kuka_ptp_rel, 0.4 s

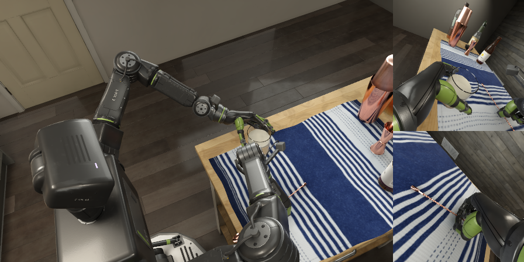R joints 114 8 -119 90 -84 98 -30, 484 -90 -4, 1 0 -100, 24 -97 1, 0, tips 18 38 105, 19 52 108, 6 44 70, -10 40 62, -21 39 55. L joints -62 124 44 111 136 8 37, 542 129 65, 13 -89 -43, -99 -14 -1, 96, tips 15 12 123, 21 -106 124, 4 -106 125, -13 -107 122, -28 -104 102. Torso joints 326. Camera 221 -347 839, 14 61 -78, 92 -37 -12

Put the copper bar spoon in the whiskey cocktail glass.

R: PTP_REL {A1 0.39, A2 0.15, A3 0.20, A4 0.19, A5 0.25, A6 0.27, A7 -0.10}
R: SET_middle({middle_x 0.1, middle_y 0.1, middle_z -3.7})
R: SET_ring({ring_x 0.2, ring_y 0.9, ring_z -3.5})
R: SET_little({little_x -0.6, little_y 0.6, little_z -2.9})
